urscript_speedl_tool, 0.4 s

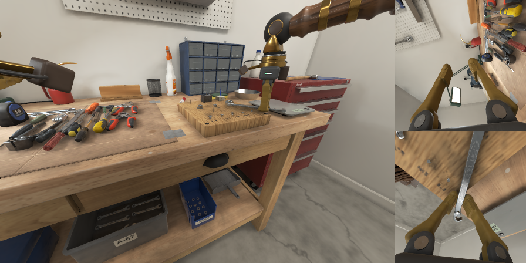R 228 122 437, 4 100 -1, 56 -1 83, 13. L -268 -11 196, -52 0 85, 0 100 0, 36. Camera 172, 0 45 89, 100 -1 0

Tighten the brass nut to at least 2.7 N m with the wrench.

speedl(in_tool([0.004, -0.017, 0.000, 0.01, 0.00, 0.10]), a=5) # right
rq_move(255) # right
speedl(in_tool([0.000, 0.000, 0.000, 0.00, 0.00, 0.00]), a=5) # left
rq_move(163) # left
